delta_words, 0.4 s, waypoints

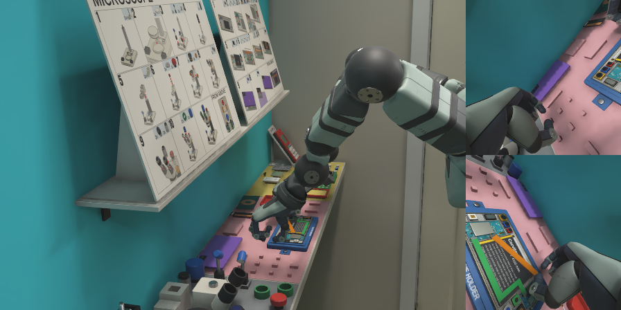R 109 567 1327, -4 100 -1, -100 -4 1, 5, tips 15 27 90, 15 52 91, 5 36 62, -8 34 56. L 54 530 1101, 0 100 0, 95 0 -30, 6, tips 14 -26 91, 15 -53 92, 5 -37 62, -8 -34 55. Base. Camera 591, -1 28 96, 100 5 0

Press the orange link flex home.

R right 1 away 2 tipaway 0 close 1t500500500i500500500m500500500r500500500 L right 0t500499500i500500500m500500500r500500500 B500500500
